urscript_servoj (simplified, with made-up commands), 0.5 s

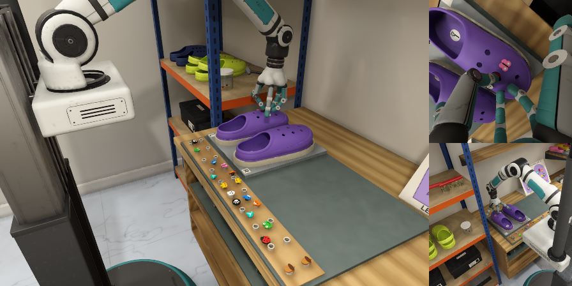R joints -7 55 78 1 54 25, 661 74 118, -12 0 -99, 94 -32 -11, 26, tips 0 -19 145, 113 -37 129, 13 17 146, -13 17 146, -112 -37 129. Torso joints 824. Base. Camera 84 -767 541, 34 80 -49, 91 -41 -5
servoj([-0.1141, 0.9577, 1.3571, 0.0215, 0.9426, 0.4311])
rq_move(213)
set_thumb([0.000, -0.019, 0.145])
set_index([0.113, -0.037, 0.129])
set_middle([0.013, 0.017, 0.146])
set_ring([-0.013, 0.017, 0.146])
set_little([-0.112, -0.037, 0.129])
set_torso([0.824])
set_base([0.000, 0.000, 0.0000])

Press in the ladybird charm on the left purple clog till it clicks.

servoj([-0.0984, 0.8500, 1.4463, 0.0154, 0.9418, 0.2998])
rq_move(206)
set_thumb([0.000, -0.027, 0.150])
set_index([0.112, -0.037, 0.130])
set_little([-0.112, -0.036, 0.130])
set_base([0.000, 0.000, -0.0003])
